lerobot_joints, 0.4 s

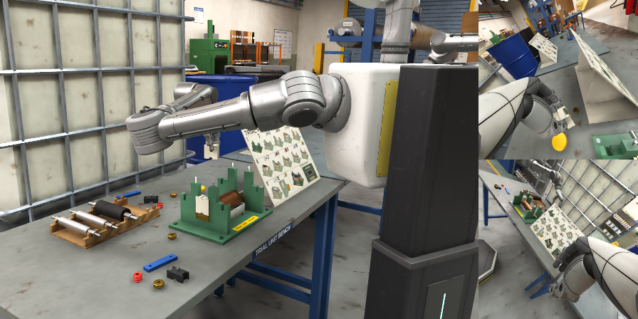R joints 81 124 -74 127 136 -58 -40, 407 -449 351, 0 0 -100, 57 82 0, 34, tips 14 26 134, 25 76 136, 7 76 136, -11 76 131. L joints 46 62 -38 110 80 -63 14, 646 232 201, -11 -15 -98, -77 64 -1, 19, tips 16 -32 134, 24 -67 135, 7 -68 135, -12 -67 131. Torso joints 720. Base. Camera -696 750 539, 88 -41 -26, -42 -91 2
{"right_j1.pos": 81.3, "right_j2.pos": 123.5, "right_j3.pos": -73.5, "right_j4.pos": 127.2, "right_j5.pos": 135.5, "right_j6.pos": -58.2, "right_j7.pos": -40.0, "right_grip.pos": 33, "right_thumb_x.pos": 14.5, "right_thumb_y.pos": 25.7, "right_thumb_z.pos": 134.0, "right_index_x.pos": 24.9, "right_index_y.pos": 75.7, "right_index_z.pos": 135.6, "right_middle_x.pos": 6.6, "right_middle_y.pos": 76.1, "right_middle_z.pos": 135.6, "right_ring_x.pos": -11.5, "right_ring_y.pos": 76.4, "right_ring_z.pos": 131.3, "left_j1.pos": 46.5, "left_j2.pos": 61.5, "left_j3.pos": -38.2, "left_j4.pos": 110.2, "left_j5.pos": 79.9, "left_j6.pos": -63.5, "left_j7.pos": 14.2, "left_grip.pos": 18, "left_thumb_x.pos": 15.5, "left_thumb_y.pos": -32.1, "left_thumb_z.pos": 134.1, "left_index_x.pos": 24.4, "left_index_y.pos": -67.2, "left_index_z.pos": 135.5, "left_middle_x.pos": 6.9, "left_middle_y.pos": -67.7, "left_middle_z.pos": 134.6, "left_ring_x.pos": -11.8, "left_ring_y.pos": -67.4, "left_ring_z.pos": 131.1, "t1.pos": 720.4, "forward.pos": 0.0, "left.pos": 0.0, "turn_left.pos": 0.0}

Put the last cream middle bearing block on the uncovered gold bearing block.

{"right_j1.pos": 81.3, "right_j2.pos": 123.5, "right_j3.pos": -73.5, "right_j4.pos": 127.2, "right_j5.pos": 135.4, "right_j6.pos": -58.2, "right_j7.pos": -39.9, "right_grip.pos": 33, "right_thumb_x.pos": 14.8, "right_thumb_y.pos": 25.8, "right_thumb_z.pos": 134.0, "right_index_x.pos": 24.9, "right_index_y.pos": 75.6, "right_index_z.pos": 135.6, "right_middle_x.pos": 6.6, "right_middle_y.pos": 75.6, "right_middle_z.pos": 135.6, "right_ring_x.pos": -11.5, "right_ring_y.pos": 76.5, "right_ring_z.pos": 131.3, "left_j1.pos": 42.8, "left_j2.pos": 68.7, "left_j3.pos": -32.8, "left_j4.pos": 125.4, "left_j5.pos": 93.0, "left_j6.pos": -65.9, "left_j7.pos": 5.8, "left_grip.pos": 4, "left_thumb_x.pos": 18.5, "left_thumb_y.pos": -64.1, "left_thumb_z.pos": 122.1, "left_index_x.pos": 22.9, "left_index_y.pos": -47.9, "left_index_z.pos": 128.4, "left_middle_x.pos": 6.2, "left_middle_y.pos": -61.0, "left_middle_z.pos": 132.2, "left_ring_x.pos": -11.7, "left_ring_y.pos": -62.5, "left_ring_z.pos": 129.6, "t1.pos": 720.3, "forward.pos": 0.0, "left.pos": 0.0, "turn_left.pos": 0.0}
